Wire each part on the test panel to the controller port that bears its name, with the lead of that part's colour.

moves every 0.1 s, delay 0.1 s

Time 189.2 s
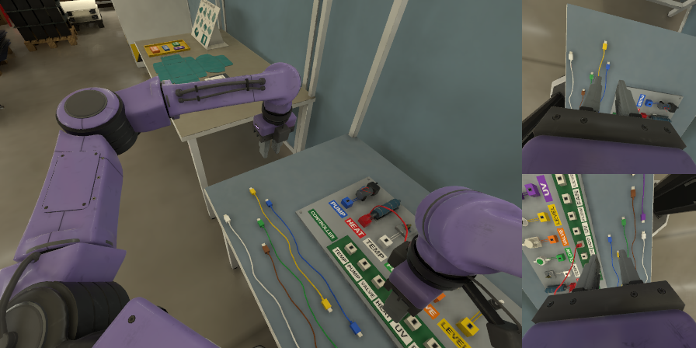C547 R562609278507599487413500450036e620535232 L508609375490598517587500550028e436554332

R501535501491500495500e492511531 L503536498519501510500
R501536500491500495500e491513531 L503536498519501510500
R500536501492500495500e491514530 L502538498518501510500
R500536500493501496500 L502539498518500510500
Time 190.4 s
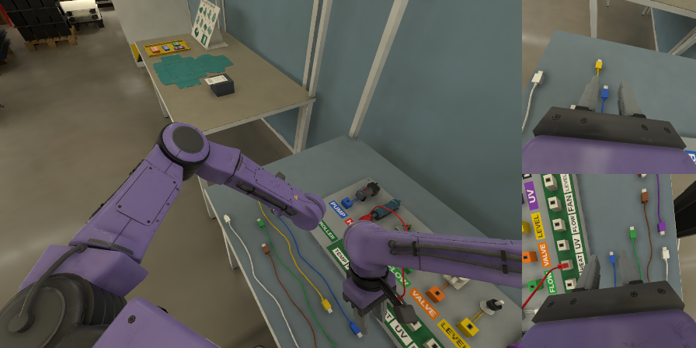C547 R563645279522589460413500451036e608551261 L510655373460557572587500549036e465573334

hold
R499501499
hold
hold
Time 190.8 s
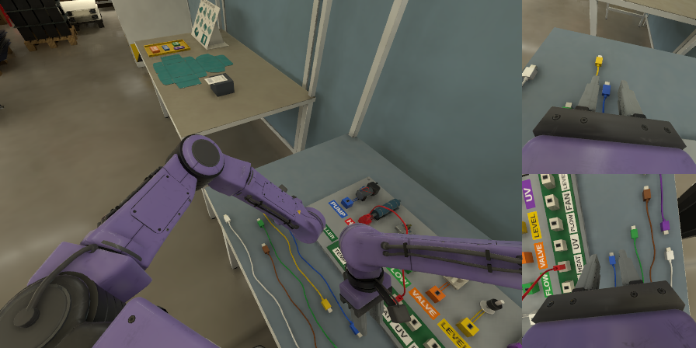C547 R563648279523588459413500451036e607553262 L510660373457550575587500549036e470577332

hold
hold
L499507502500501500490
L497514504500502500500
L496517505
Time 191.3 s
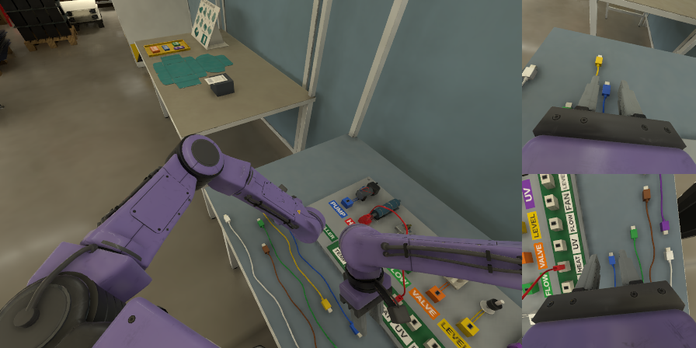C547 R563648279523588459413500451036e608553262 L510660373458550575587500549032e470577332

L497515504
L499511501500501500500
L500508500
hold
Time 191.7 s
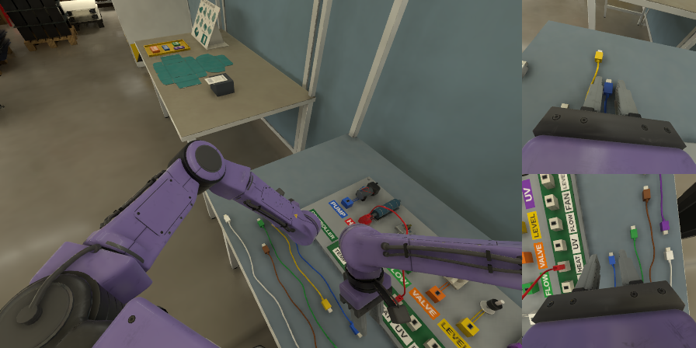C547 R563648279523588459413500451036e608553262 L509666375459550576588500547026e471581332

R500500500
hold
L500501500500500500474
hold
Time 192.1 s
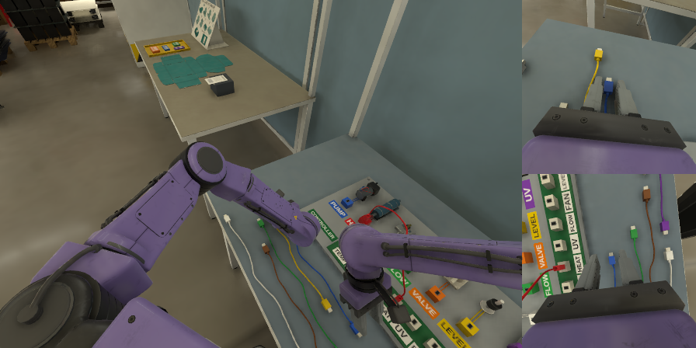C547 R563648279523588459413500451036e608553262 L509667375459550576588500547026e471581332

hold
hold
L500498499497500499500
L501491496492500496500
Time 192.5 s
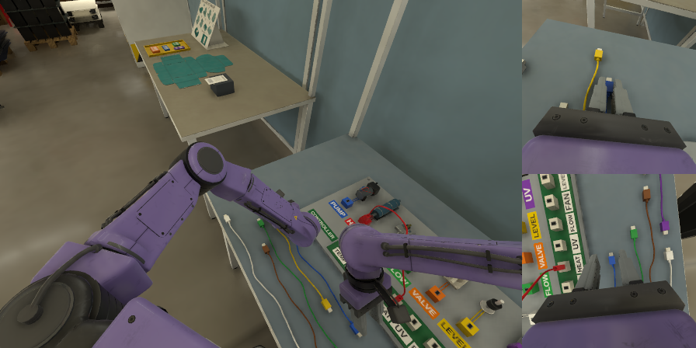C547 R563648279523588459413500451036e608553262 L509667375459550577588500547015e471581332

R500502501497500499500 L503484494487500493500e476482508
R499505501493500496500 L505478492483500491500
R498510502488500493500 L505478492481499490500
R498512503484500491500 L504480493480500490500
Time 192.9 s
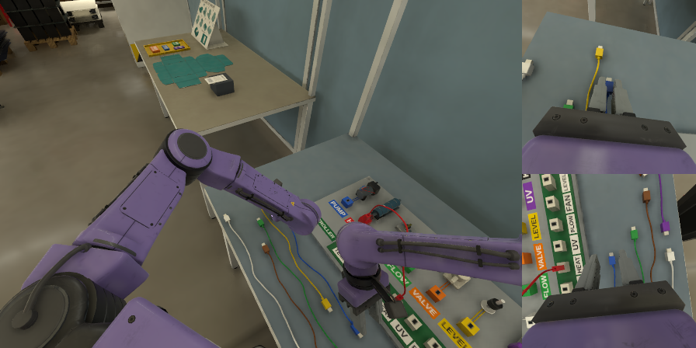C547 R562649279525586455413500451036e606553264 L510661372464565567588500547015e464575334

R499514504482500491500 L503483494479500489500
R498515504482500491500 L503486494479500489500
R498515503482500490500 L504487494479500489500e471495501
R498515503483500490500 L503489494480500490500e474499500
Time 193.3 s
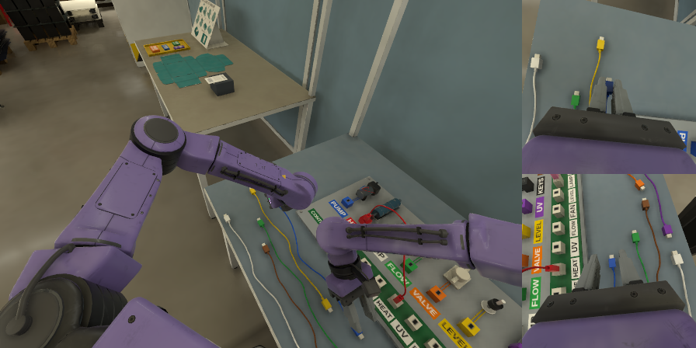C547 R562654280534570437413499451036e593559273 L511655370475584548588500547015e453569335

R498513503484500491500 L503490495480500490500e478503500
R498512503487500493500 L502491496480500490500
R499508502491500495500 L502491496480500490500
L502492495480500490500
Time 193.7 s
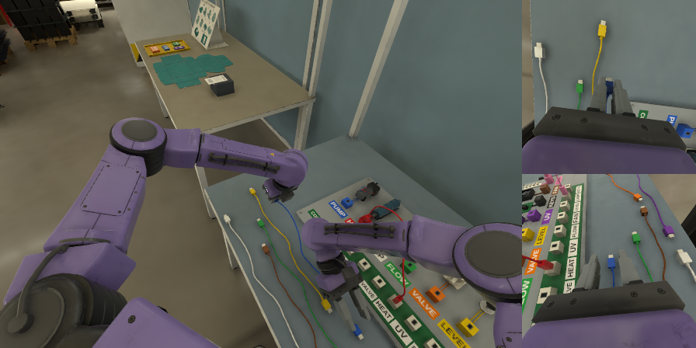C547 R561660282541552425413500452036e580569279 L513652368487596525588500547015e445570335

L503492495482500490500
R500500500 L503493495484500492500
L502495497489500494500
L501497498494499497500
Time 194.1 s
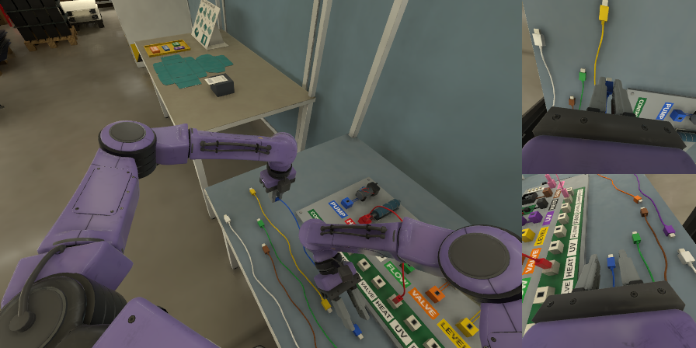C547 R561660282542550424413500452036e577572280 L513649366498600503588500547015e440571334

hold
hold
L500500500500500500500
hold
hold
